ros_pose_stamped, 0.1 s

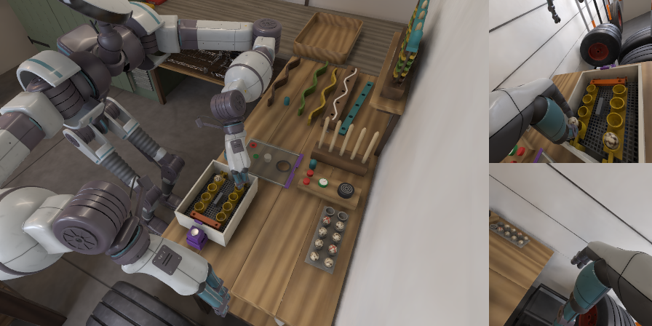R 750 -484 284, -1 0 -100, 100 0 -1, 119, tips 21 -14 152, 30 130 154, 6 130 155. L 654 -104 101, 6 -2 -100, -70 71 -6, 7, tips 21 -39 153, 23 -77 155, 9 -55 81. Base. Camera 930 -586 880, -29 56 -78, 90 44 -2
right_pose: {position: {x: 0.7503, y: -0.4844, z: 0.2836}, orientation: {x: -0.707, y: -0.708, z: 0.004, w: 0.001}}
right_gripper: {position: 0.1190}
right_thumb: {thumb_x: 0.0213, thumb_y: -0.0136, thumb_z: 0.1519}
right_index: {index_x: 0.0299, index_y: 0.1296, index_z: 0.1536}
right_middle: {middle_x: 0.0058, middle_y: 0.1303, middle_z: 0.1545}
left_pose: {position: {x: 0.6537, y: -0.1044, z: 0.1014}, orientation: {x: -0.379, y: 0.925, z: -0.021, w: 0.023}}
left_gripper: {position: 0.0072}
left_thumb: {thumb_x: 0.0212, thumb_y: -0.0385, thumb_z: 0.1533}
left_index: {index_x: 0.0235, index_y: -0.0772, index_z: 0.1553}
left_middle: {middle_x: 0.0090, middle_y: -0.0551, middle_z: 0.0808}
base: {forward: 0.0000, left: 0.0000, turn_left: 0.000}

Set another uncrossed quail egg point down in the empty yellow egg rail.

right_pose: {position: {x: 0.7505, y: -0.4843, z: 0.2836}, orientation: {x: -0.707, y: -0.708, z: 0.004, w: 0.001}}
right_thumb: {thumb_x: 0.0212, thumb_y: -0.0135, thumb_z: 0.1519}
right_index: {index_x: 0.0300, index_y: 0.1295, index_z: 0.1536}
right_middle: {middle_x: 0.0057, middle_y: 0.1302, middle_z: 0.1545}
left_pose: {position: {x: 0.6546, y: -0.1039, z: 0.0914}, orientation: {x: -0.378, y: 0.925, z: -0.021, w: 0.025}}
left_gripper: {position: 0.0000}
left_thumb: {thumb_x: 0.0216, thumb_y: -0.0458, thumb_z: 0.1515}
left_index: {index_x: 0.0246, index_y: -0.0694, index_z: 0.1533}
base: {forward: -0.0001, left: -0.0001, turn_left: 0.000}
